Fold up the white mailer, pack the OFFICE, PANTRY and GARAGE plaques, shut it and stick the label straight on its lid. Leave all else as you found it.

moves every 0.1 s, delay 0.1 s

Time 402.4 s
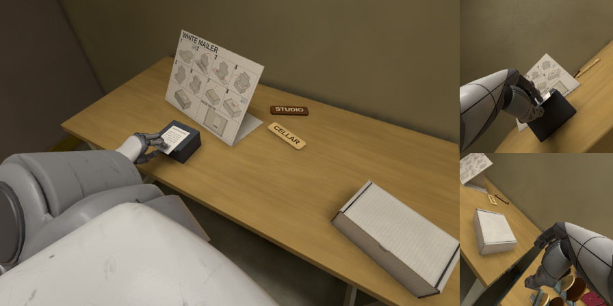C550 R644597240503597526515474595075t511505634i525596635m507597635r488597631e614562119 L443637369540565565453575455008t517460634i526436635m507437635r489457571e407620240 E549549

Lt500496499i499502500m499503499
L499497500t501490496i499505498m499506497r500500497
L499492501t501485494i498508497m499509496
L500485502t501488495r500500497
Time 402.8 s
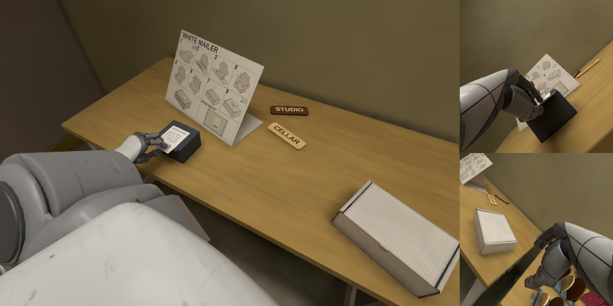C550 R644597240503597526515474595075t511505634i525596635m507597635r488597631e614562119 L443636369540564565453575455002t518456633i525437635m506439634r489456569e407620240 E549549

L502479503t500491497i499507498r500500497
L502473503t499492497r500500497
L502469504t499492497r500500497
L502466504t499492497r500499497
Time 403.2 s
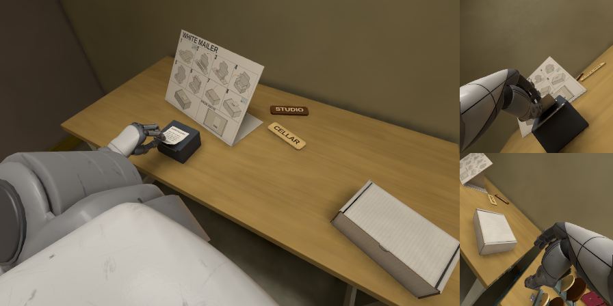C550 R644597240503597526515474595075t511505634i525596635m507597635r488597631e614562119 L444626370540565565452575454000t518453632i525440634m506442633r489456566e402617241 E549549

L502465504t498492497i499506498r500499497
L501464503t498492497r500499497
L501465502t498492497r500499498
L500477501t498492497
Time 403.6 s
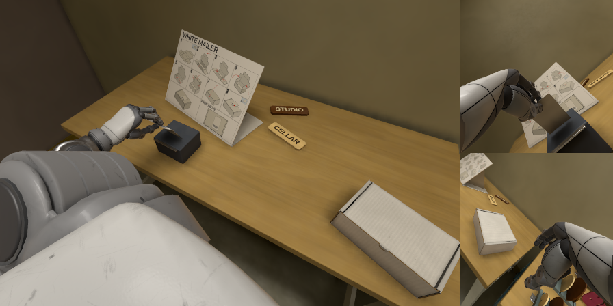C550 R644597240503597526515474595075t511505634i525596635m507597635r488597631e614562119 L445611372540565564452575454000t518453632i525440634m506442633r489455562e395612245 E549549

Lt498492497r500498499
Lt497492497
Lt497492497
Lt497492497
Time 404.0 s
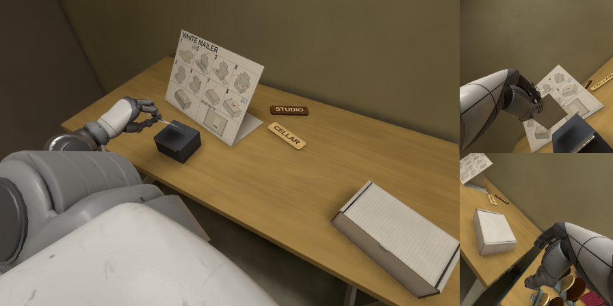C550 R644597240503597526515474595075t511505634i525596635m507597635r488597631e614562119 L445607372540565565452575454000t518453632i525440634m506442633r489453560e394611246 E549549

Lt497492497
L499500501t496492497
L500501501t496492497
L500501501t496492497
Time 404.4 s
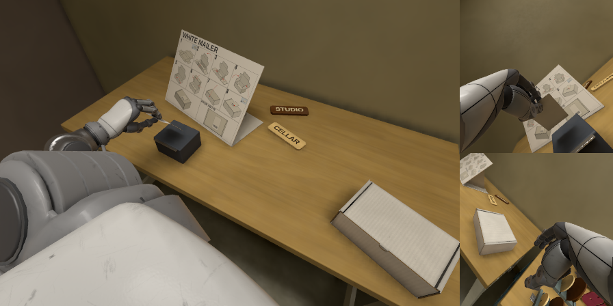C550 R644597240503597526515474595075t511505634i525596635m507597635r488597631e614562119 L445608372541565565453575455000t518453632i525440634m506442633r489453560e394611246 E549549

Lt496492497
Lt495492497m500504499
Lt495493497
Lt495492497 E493499
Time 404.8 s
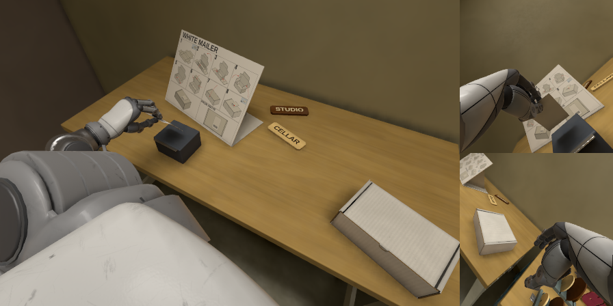C550 R644597240503597526515474595075t511505634i525596635m507597635r488597631e614562119 L445608372541565565453575455000t518453632i525440634m506442634r489453560e394611246 E549549

Lt495492497m500505498 E470496
Lt495492497 E437492
Lt495492497i499506498 E403489
Lt494492497 E379486
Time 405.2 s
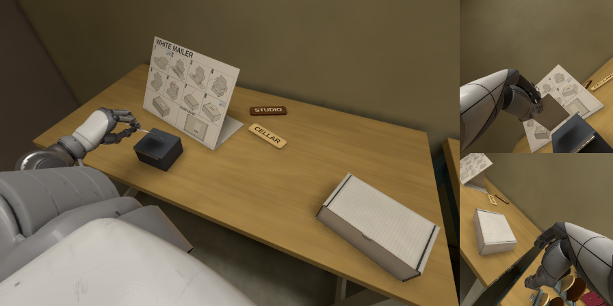C549 R640597261499597526501474597075t511505634i525596635m507597635r488597631e628562137 L424608362530565570460575448000t518454632i525440634m507443634r489453560e392612230 E540548

Lt494491497 E371486
Lt494491497 E380486
Lt494491497 E406489
Lt494491497 E442493
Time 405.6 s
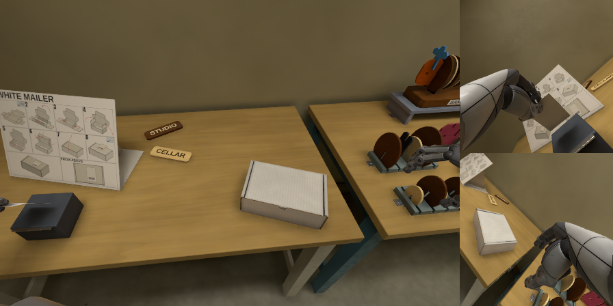C546 R603599325487597522452474584075t511505634i525596635m507597635r488597631e655564212 L365610305491565576491575435000t518454633i525441634m507443634r489453560e404613174 E510545

Lt494491497
Lt494491496m500505497
Lt494491496
Lt493491496
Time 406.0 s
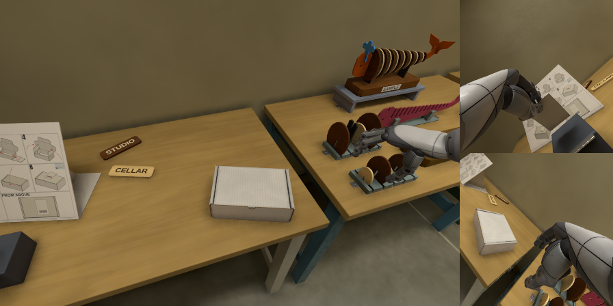C545 R588599339484597520441474576075t511505634i525596635m507597635r488597631e655564234 L355610284480565574501575434000t518454633i525440634m507443634r489453560e412614161 E502544

Lt494491497i499507498m499505498
Lt494491497
R499500500t500501500i500498500m500498500r500498500 L501500500t494490497
R495503504499497499500t501504500i500494500m500495500r500495500 L508498506t494490496
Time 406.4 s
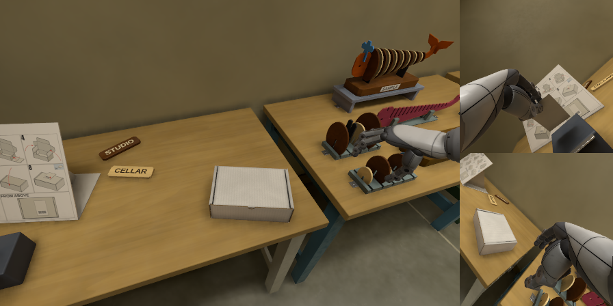C545 R587599339484597520441474576075t511505634i525596635m507597635r488597631e655564235 L355610284480565574501575434000t518454633i526441635m507443635r489453560e412614160 E502544

R491506508497494499500t501508500i500491500m500492500r500492500 L516497512t494489496m500506497
R489507510497492498500t502510500i500490500m500490500r500490500 L518497516t494489496e495499501
R490508510497492498500t502510500i500490500m500489500r500490500 L517498516500501500500t494489496e472468482
R489507509497493498500t502510500i500489500m500489500r500489500 L520497515500502500500t494489495e467464483
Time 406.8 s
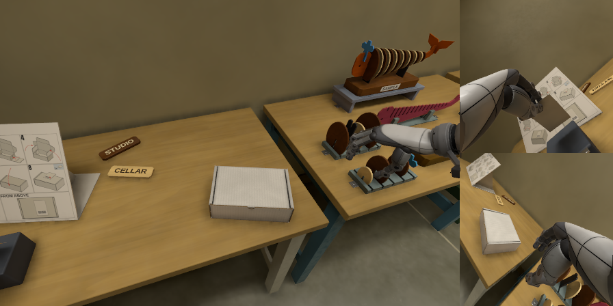C545 R584602342484598515433478571055t513514634i525585635m507587635r488587631e654566241 L361609289480565574501575434000t518454633i526441635m507443635r489453560e413616162 E502544

R488507508497493498500t502510500i500495500m500495500r500495500 L522497514501502500500t494489495e479483496
R485510512495490498500t500503500i500496500m500495500r500495500 L529496520501502500500t494489496e487502508
R482514518494487497500t500503500r500497500 L537495528501503500500t494489496e486511518
R479516521494485497500m500499500 L541493533501503500500t494489496e482513524
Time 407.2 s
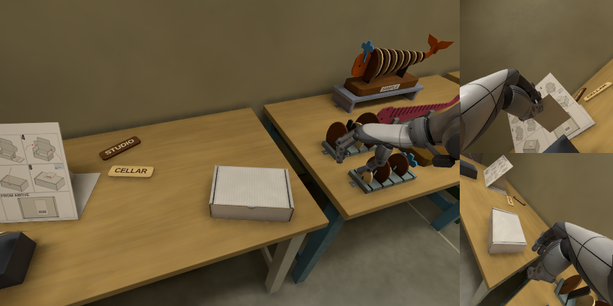C544 R579606347486599506424485563038t514523634i525577635m507577635r489578631e651571253 L373608298483565574499575434000t518454633i526441635m507443635r489453560e403608160 E502544

R477517521493485497500t500499500m500499500 L541493533501503500500t494489495e477512528
R477516519493485496500t500501500 L541494532500503500500t494489495e471510532
R477516518494485496500 L541494531500503500500t494489496e466507537
R477516518494485497500 L541493531501503500500t494489496e462503543
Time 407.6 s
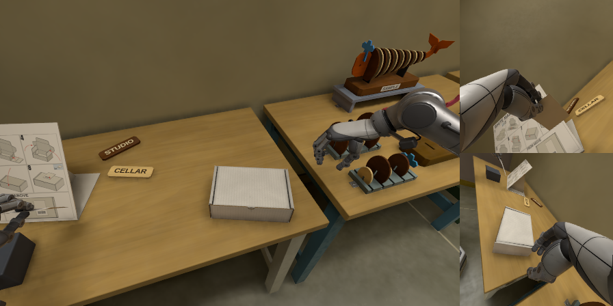C545 R569614355491599493411495545036t514524634i525576635m507576635r489577631e642577272 L391606311485565575496575434000t518454633i526441635m507443635r489453560e394614171 E502544

R477516519494485497500 L541492532501503500500t494489496e459501551
R478516520494485496500 L541493533500503500500t494489496e459500560
R478516519494485496500 L541493532500503500500t494489496e466503566
R481514516495487497500 L541493532500503500500t494489496e480510569
